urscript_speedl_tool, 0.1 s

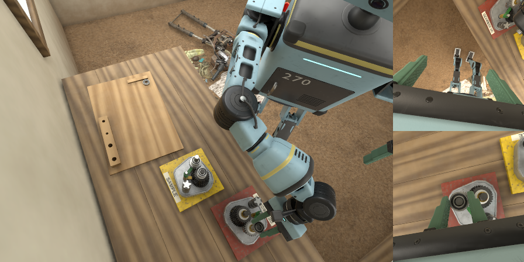R 258 689 46, -44 87 -23, -47 0 88, 33. L 517 443 161, 0 100 0, -94 0 34, 110. Base. Camera 1624, 8 88 47, 100 -9 0

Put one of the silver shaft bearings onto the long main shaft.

speedl(in_tool([0.000, 0.000, 0.000, 0.00, 0.00, 0.00]), a=5) # right
rq_move(255) # right
speedl(in_tool([0.000, 0.000, 0.000, 0.00, 0.00, 0.00]), a=5) # left
rq_move(0) # left
set_base([0.000, 0.000, 0.00])
